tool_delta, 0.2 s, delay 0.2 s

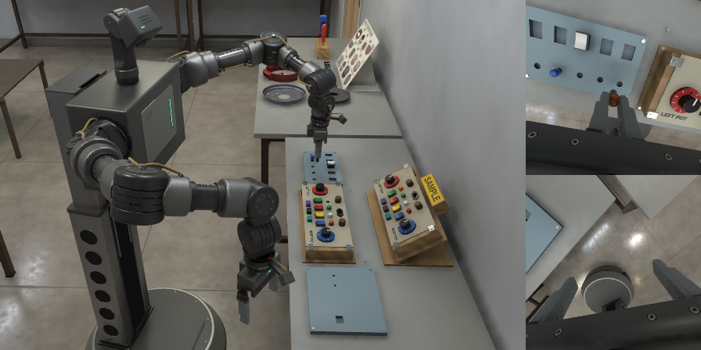R -4 890 829, 0 100 0, -54 0 -84, 110. L 208 951 1617, 0 100 0, -2 0 -100, 14. Camera 1069, 0 54 84, 100 0 0

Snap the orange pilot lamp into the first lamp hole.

R500500500500500500500 L515627499500500500486
